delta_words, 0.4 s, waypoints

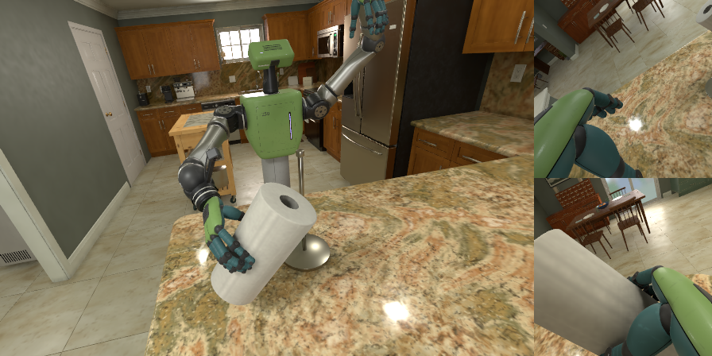R -60 343 408, 82 54 -18, -22 1 -98, 93, tips 14 -7 124, 21 101 125, 4 101 126, -12 101 122, -28 100 104. L 313 -40 925, 0 100 0, -27 0 96, 96, tips 15 12 123, 21 -106 124, 4 -106 125, -13 -107 122, -28 -104 102. Camera 1483, -4 44 90, 100 10 0

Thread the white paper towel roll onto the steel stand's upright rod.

R left 3 up 25 near 4 tipnear 4 ccw 1 tipright 16 close 15t498521501i499483504m500490501r500494501l500501500 L right 0
